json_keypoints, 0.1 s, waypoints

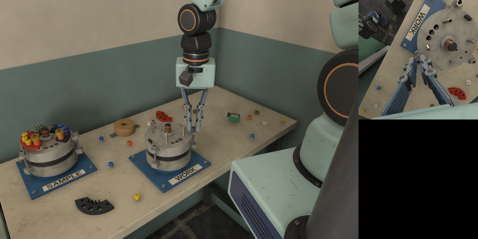R 379 129 125, 0 0 -100, 35 94 0, 10. Base. Camera -203 349 513, 82 -25 -52, -29 -96 0
{"arm": {"points": [379.4, 129.1, 244.7, 373.7, 115.0, 124.7, 384.1, 143.3, 124.7]}, "base": [0.0, 0.0, 0.000]}

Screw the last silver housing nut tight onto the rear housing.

{"arm": {"points": [379.4, 129.8, 244.3, 372.6, 121.3, 124.4, 385.5, 136.8, 124.2]}, "base": [-0.2, 0.0, 0.000]}
